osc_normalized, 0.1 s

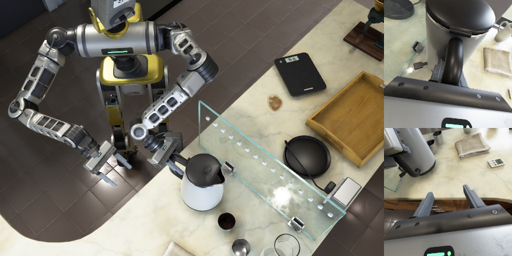R 558 10 133, 47 67 -58, 82 -58 0, 71. L 554 228 156, 42 66 -62, 84 -54 -1, 23. Camera 1080 254 1334, -50 1 -86, 5 100 -2

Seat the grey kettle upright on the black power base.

[0.000, 0.000, 0.000, 0.000, 0.000, 0.000, -0.30, 0.000, 0.000, 0.000, 0.005, 0.002, 0.000, 1.00]
